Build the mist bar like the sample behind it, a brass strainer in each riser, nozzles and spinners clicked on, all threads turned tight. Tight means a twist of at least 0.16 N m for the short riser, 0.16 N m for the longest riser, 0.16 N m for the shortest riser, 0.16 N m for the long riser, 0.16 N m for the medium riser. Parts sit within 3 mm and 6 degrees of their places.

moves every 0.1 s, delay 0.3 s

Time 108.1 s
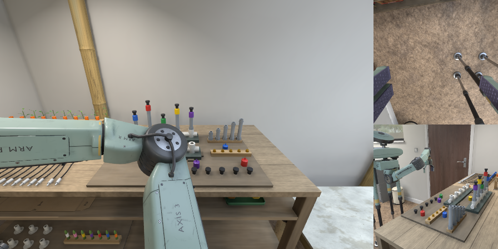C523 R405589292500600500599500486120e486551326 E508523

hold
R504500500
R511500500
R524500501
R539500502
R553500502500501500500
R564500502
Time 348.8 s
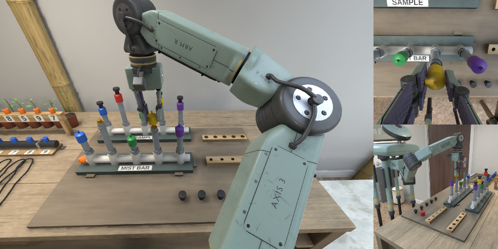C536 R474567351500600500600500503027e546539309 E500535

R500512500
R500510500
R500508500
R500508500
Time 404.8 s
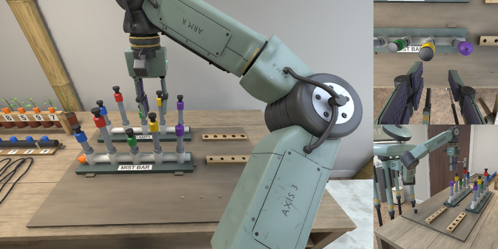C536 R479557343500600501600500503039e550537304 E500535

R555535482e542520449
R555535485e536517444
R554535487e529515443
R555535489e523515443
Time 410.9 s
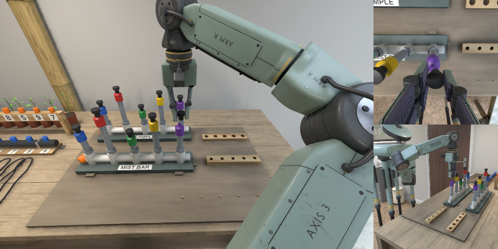C536 R495565351501600500600499503022e558536296 E500535

hold
hold
R501504500
R501508500
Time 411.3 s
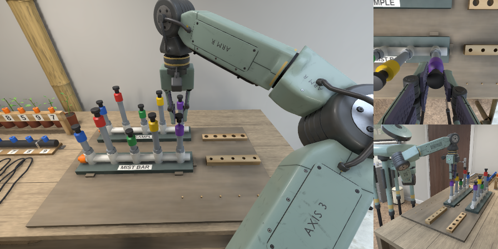C536 R494567352500600500600500503022e558537296 E500535

R500509500
R499508500
R500507500
R500507500
R500508500
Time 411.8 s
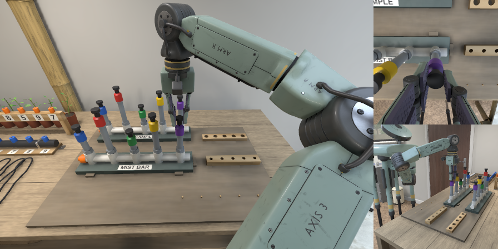C536 R494570352500600500600500503022e559539296 E500535

R500511500
R500514500
R500516501
R500516501
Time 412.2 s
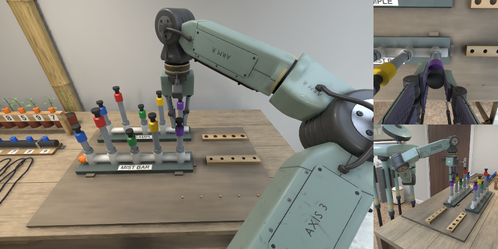C536 R494571352500600501600500503022e560539297 E500535

hold
hold
R500509501
R500503501
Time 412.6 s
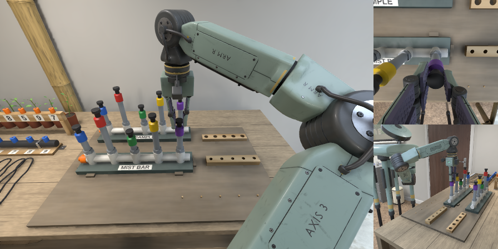C536 R494572352500600501600500503022e560540297 E500535

R500500501
R500498500
hold
hold
R500500500
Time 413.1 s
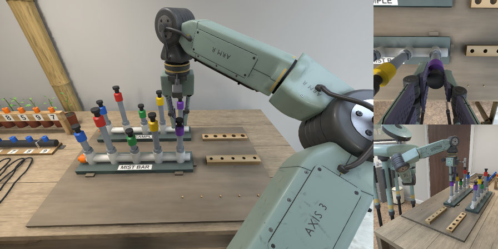C536 R494571352500600500600500503022e559539297 E500535

hold
hold
hold
R500500500500500500514
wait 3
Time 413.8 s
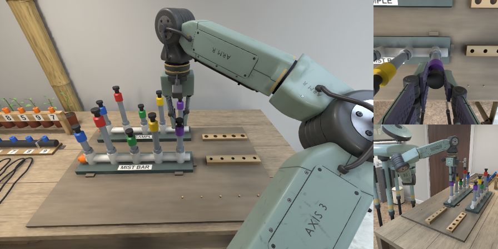C536 R494571352500600500600500503022e560540297 E500535

hold
hold
R500497500
R500490500
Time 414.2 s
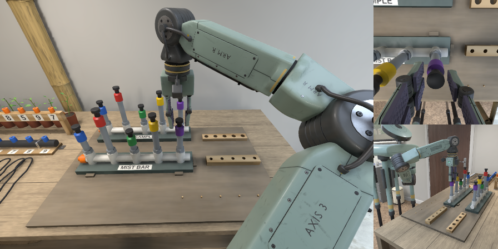C536 R494571352500600500600500503036e560540297 E500535

R501483502
R503478506
R509480514
R517489526
R524498531
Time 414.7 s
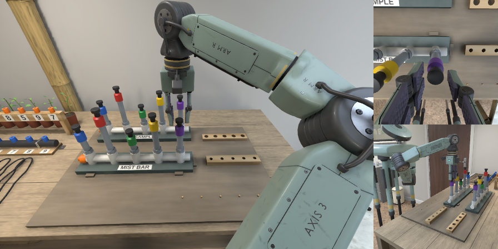C536 R494568352500600500600500503036e558538297 E500535

R529504523
R532506504
R538507481e527506472
R540508462
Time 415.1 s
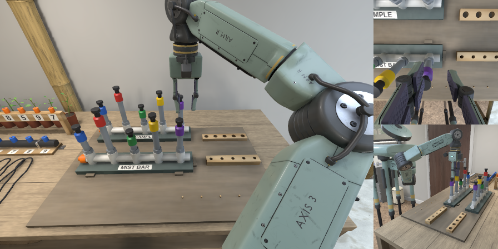C536 R501562361500600500600500503036e556538300 E500535

R539507449
R536506444
R535507440e532515445
R532507442e527515445
